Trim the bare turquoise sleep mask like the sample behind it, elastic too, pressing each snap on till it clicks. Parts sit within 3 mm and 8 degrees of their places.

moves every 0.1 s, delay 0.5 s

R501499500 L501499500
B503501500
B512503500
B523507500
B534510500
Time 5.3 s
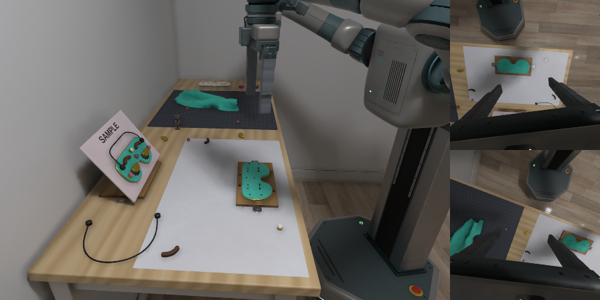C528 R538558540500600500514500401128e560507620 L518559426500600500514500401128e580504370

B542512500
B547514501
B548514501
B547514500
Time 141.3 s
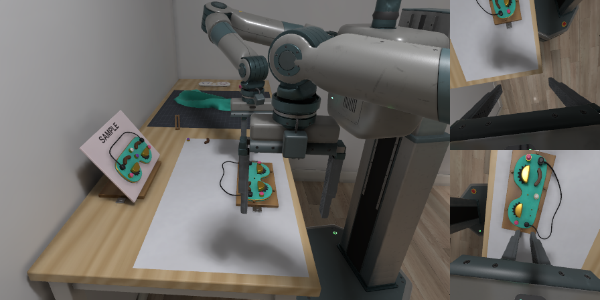C528 R515616475500600500400500498028e493521553 L524587359500600500600500490128e596527315

R440500555500486501500
R440501555500486501500
R441503553501486501500
R444508550501486501500
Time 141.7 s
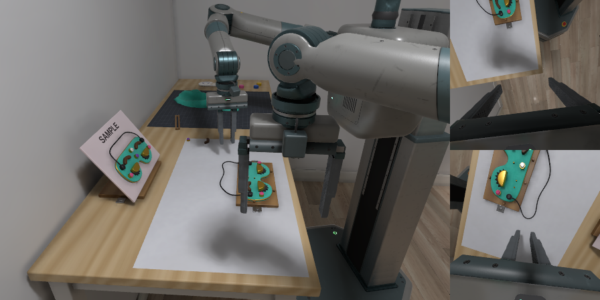C528 R498616489501600499401501484028e496523569 L524587359500600500600500490128e596527314

R454515541501488501500
R466519531500491501500
R480519519
R491515509
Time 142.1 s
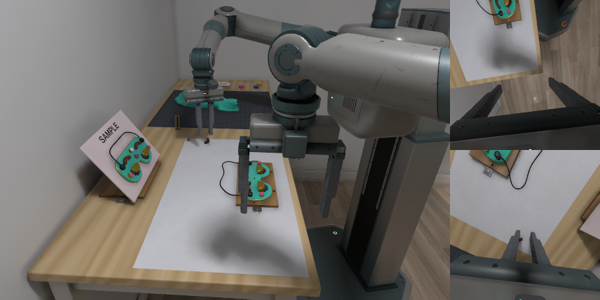C528 R476616508501600499406501467028e503527586 L524587359500600500600500490128e596527314

R497510503
R500506501
hold
hold
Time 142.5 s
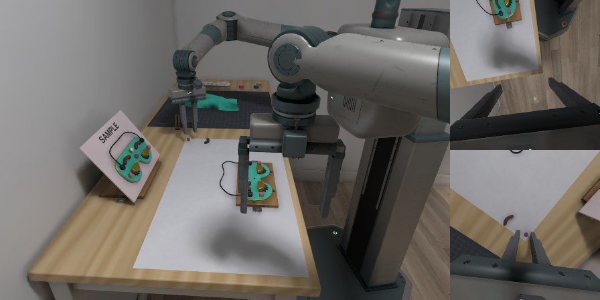C528 R464621519501600499410501457028e504532591 L524587359500600500600500490128e596527314

R501500501
hold
hold
R501504500
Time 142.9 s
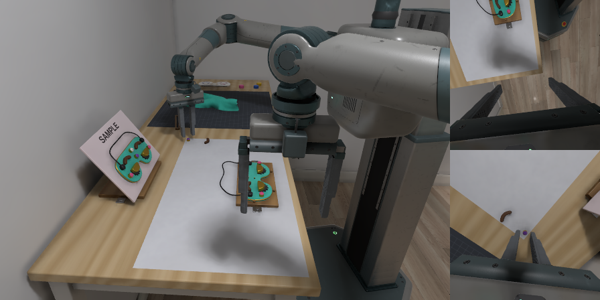C528 R463624520500600500410500456028e504533591 L524587359500600500600500490128e596527314

R501508500e497502495
R501511500
R501511500
R501508500
R501506501
hold
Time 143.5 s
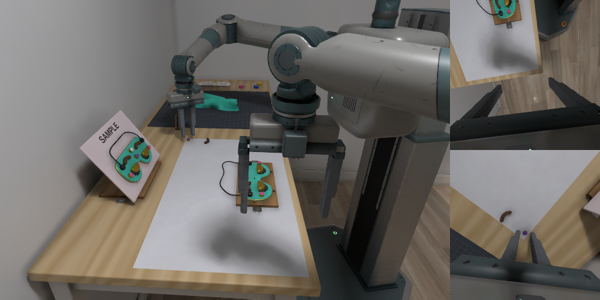C528 R463625520500600500410500456028e504534591 L524587359500600500600500490128e596527314

hold
hold
R501500500500500500472
hold
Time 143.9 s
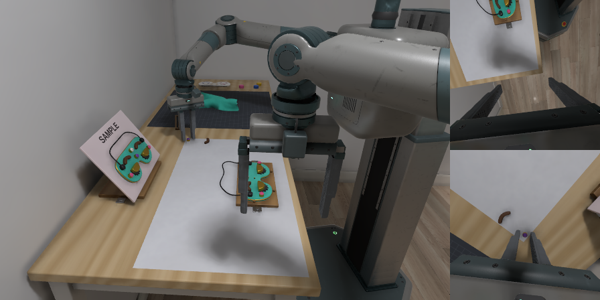C528 R463628520500600500410500456028e504535590 L524587359500600500600500490128e596527314

hold
hold
R501499501
hold
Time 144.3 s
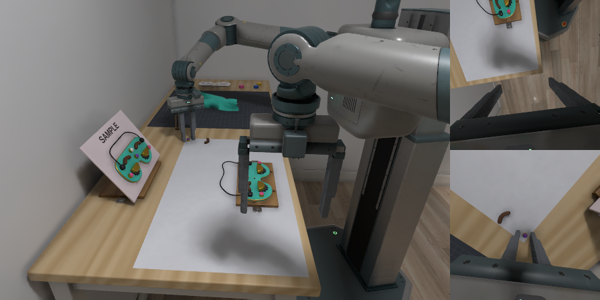C528 R463629520500600500410500456028e504535590 L524587359500600500600500490128e596527314

hold
R501493501
R502486499
R506478493500497500500
R514473483500493500500
R526470467500486500500
R539470451500480500500e489480473
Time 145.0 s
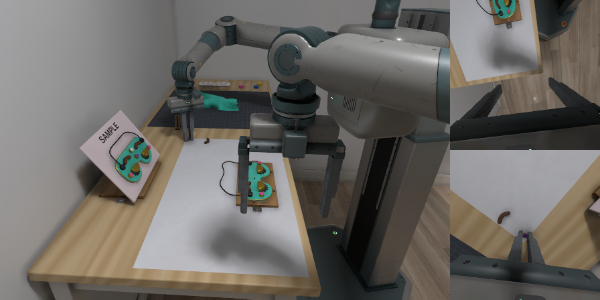C528 R463629520500600500410500456013e504535590 L524587359500600500600500490128e596527314

R549477439500476500500
R554486432500473500500
R557494429500472499500
R557498429500471499500e479496438
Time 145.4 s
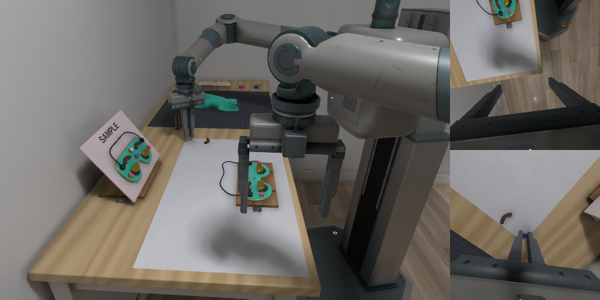C528 R465623517500600500412500452013e503531589 L524587359500600500600500490128e596527314

R558499428499471499500e481497433
R558499428499471500500e484497428
R558499428499471500500e487500425
R558499429499471500500e491501422
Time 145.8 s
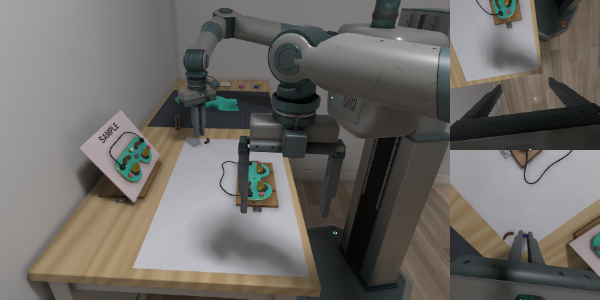C528 R480616497500600500427500431013e498526575 L524587359500600500600500490128e596527314

R556499431499472499500e496501420
R553500435499474499500
R544504446499479499500
R533509461499484500500
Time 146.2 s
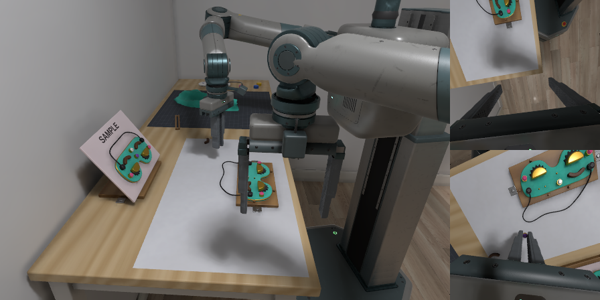C528 R495616477500600500449500414013e493525559 L524587359500600500600500490128e596527314

R520511477
R510511489
R504508497
R502506500500499500500
